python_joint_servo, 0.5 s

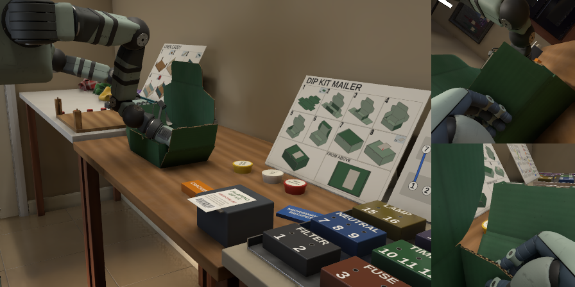R joints 90 -17 23 94 82 27 140, 501 -175 844, 76 2 -65, 6 -100 3, 0, tips 12 32 104, 18 42 105, 3 41 105, -11 40 101. L joints 50 50 113 78 44 -41 -149, 475 145 872, 5 -54 -84, -7 84 -54, 35, tips 13 -16 104, 18 -63 105, 3 -63 106, -11 -64 102. Torso joints 785. Base. Camera -124 -1331 1198, 51 83 -25, 85 -52 0
right.servo_j([1.569, -0.305, 0.405, 1.643, 1.424, 0.467, 2.444])
right.gripper.move(0.000)
right.move_thumb(0.012, 0.032, 0.104)
right.move_index(0.018, 0.042, 0.105)
right.move_middle(0.003, 0.041, 0.105)
right.move_ring(-0.011, 0.040, 0.101)
left.servo_j([0.867, 0.870, 1.980, 1.354, 0.763, -0.723, -2.606])
left.gripper.move(0.035)
left.move_thumb(0.013, -0.016, 0.104)
left.move_index(0.018, -0.063, 0.105)
left.move_middle(0.003, -0.063, 0.106)
left.move_ring(-0.011, -0.064, 0.102)
torso.move(0.785)
base.move(0.000, 0.000, 0.000)

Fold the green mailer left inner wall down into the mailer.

right.servo_j([1.548, -0.315, 0.393, 1.628, 1.435, 0.477, 2.473])
right.move_thumb(0.015, 0.065, 0.086)
right.move_index(0.016, 0.028, 0.098)
right.move_middle(0.005, 0.030, 0.099)
right.move_ring(-0.010, 0.039, 0.101)
left.servo_j([0.905, 0.779, 2.006, 1.427, 0.801, -0.600, -2.536])
left.move_middle(0.003, -0.063, 0.105)
torso.move(0.784)
